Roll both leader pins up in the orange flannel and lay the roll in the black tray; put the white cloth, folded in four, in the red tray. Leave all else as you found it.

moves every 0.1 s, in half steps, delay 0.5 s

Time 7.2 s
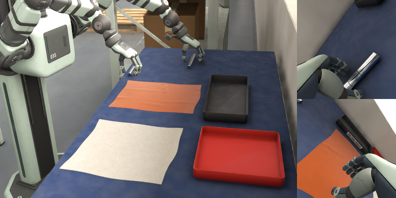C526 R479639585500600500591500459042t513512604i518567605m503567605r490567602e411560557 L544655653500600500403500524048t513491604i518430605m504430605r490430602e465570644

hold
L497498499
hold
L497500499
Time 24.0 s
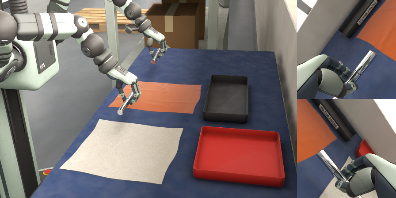C526 R480639524500600500597500476012t513526604i517551605m504551604r490552602e401569497 L505638626500600500403500523012t512475604i517450605m503451604r490451602e425548632

R546512590499498498500
R544514586499498498500
R541516581
R529520560500498500500
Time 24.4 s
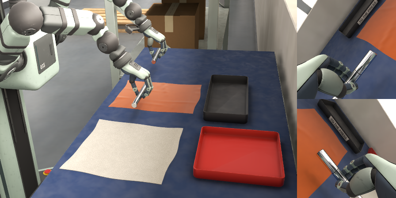C526 R491642542500600500598500478012t513526604i517551605m504551604r490552602e415567512 L505638627500600500403500523012t512475604i517450605m503451604r490451602e425548632

R515526533
R505532511t500519494m500494497r500499500
R498532501
R497520499
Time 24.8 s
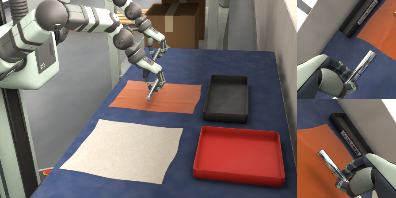C526 R503646564500600500598500480012t513526604i517551605m504551604r490552602e430571533 L505638627500600500403500523012t512475604i517450605m503451604r490451602e425547632

hold
hold
hold
hold
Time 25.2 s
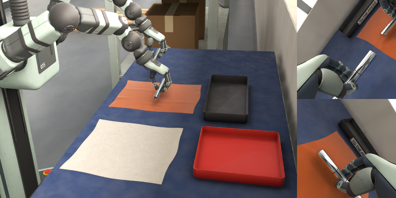C526 R506652571499600499598501481012t513526604i517551605m504551604r490552602e434575538 L505638627500600500403500523012t512475604i517450605m503451604r490451602e425547632

hold
R497496495
hold
hold
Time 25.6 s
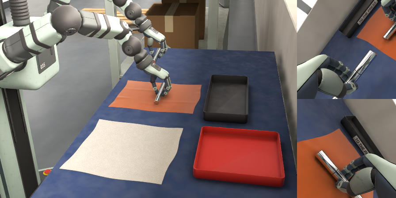C526 R506655571500600499598500481013t513526604i517551605m504551604r490552602e434576538 L505638627500600500403500523012t512475604i517450605m503451604r490451602e425547632

Rt501520492
hold
R497498499t501515495i500490496m500495498
Rt500505499i500497499m500498499r500499500
Rt500499500i500501500m500501500r500501500
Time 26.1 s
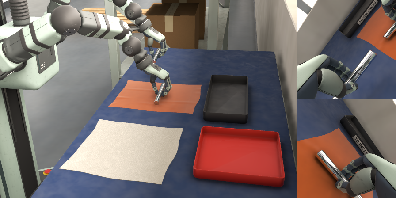C526 R506655571500600500598500481013t512526604i517551605m504551604r490552602e434576537 L505638627500600500403500523012t512475604i517450605m503451604r490451602e425547632

hold
Rt500500499i500501500m500501500r500502500
Rt500499500i500501500m500501500r500502500
Rt500497500i500503500m500503500r500504500
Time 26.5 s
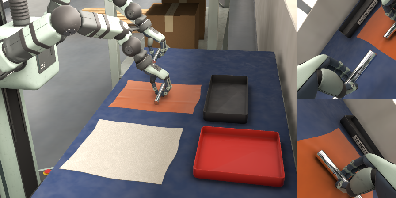C526 R506655571500600499598500481013t513525604i517551605m503551604r490552602e434576537 L505638627500600500403500523012t512475604i517450605m503451604r490451602e425547632

Rt500493500i500507500m500507500r500507500
Rt500491500i500510500m500511501r500509500
Rt500492500i500510500m500510501r500509500
hold
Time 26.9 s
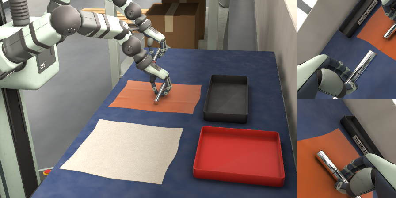C526 R506655571500600499598500481017t513523604i517553605m503553604r490554602e434576537 L505638627500600500403500523012t512475604i517450605m503451604r490451602e425547632

Ri501503500
hold
hold
hold
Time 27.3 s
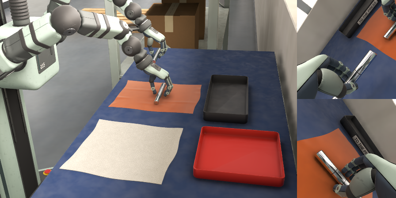C526 R506655571500600499598500481035t512515605i517562605m503563605r490563602e434576538 L505638627500600500403500523012t512475604i517450605m503451604r490451602e425547632

hold
R497494499
R497476499
R497460495
R494456473502498499500
R490462446 L498496494t500478492i500512496m500505498r500502499
R486472422500498500500e473492436 L502502467500502500500
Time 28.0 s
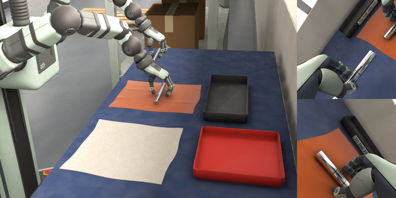C526 R506655571500600499598500481040t512513605i518565605m503565605r490566602e434576538 L505638627500600500403500523012t512475604i517450605m503451604r490451602e425547632

R484480409500496500500 L506508438e514510493
R485484406500496500500 L510510416500504500500e521510503
R483484407500496500500 L513510404e529514500
R484482409 L513512402502504499500e534522489
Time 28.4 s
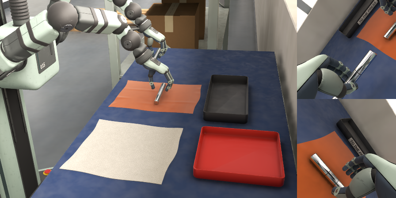C526 R506648568500600500598500481040t512513605i518565605m503565605r490566602e432573535 L505638627500600500403500523012t512475604i517450605m503451604r490451602e425547632

R484482409500498500500 L515510401501506497500e535528481
R486484408500496500500 L513512402e538532477
R485484411 L513512402500504500500e540538473
R486486422499498498500 L513512402500506500500e539544469
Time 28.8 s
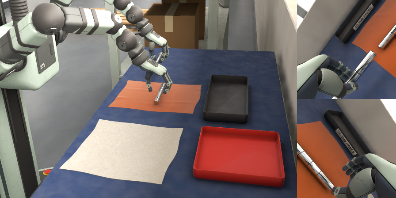C526 R503644547500600500599500484040t512513605i518565605m503565605r490566602e422571516 L507641612499600500403499526012t512475604i517450605m502450605r489451602e428550630

R490488442497498499500 L513512404e539548469
R494492470 L512510417497504499500e538548474
R496496493 L509506436e528542474
R498496504500500500500 L504502466
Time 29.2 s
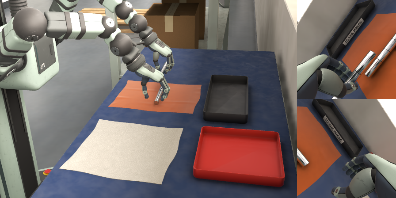C526 R500640527500600500599500487040t512513605i518565605m503565605r490566602e413572504 L511644590500600501404500529012t512475604i517450605m502450605r489451602e436556626

R498496504 L499498491
hold
hold
hold
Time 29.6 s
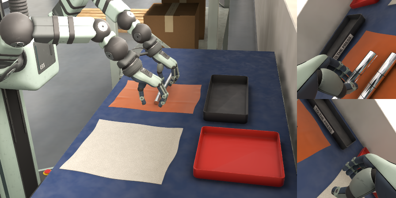C526 R498639516500600500599500488040t512513605i518565605m503565605r490566602e409572501 L514647572500600500405500532012t512475604i517450605m502450605r489451602e442564621

hold
R498498504
R499498506 L499496506
hold
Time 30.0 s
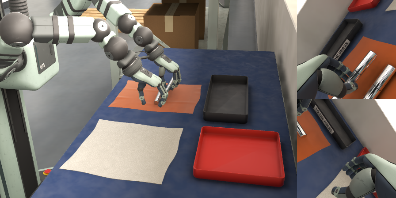C526 R498638516500600500599500488040t512513605i518565605m503565605r490566602e409572500 L515648567500600500405500532012t512475604i517450605m502450605r489451602e443567619

L499496503
hold
hold
L499510503
L503524501
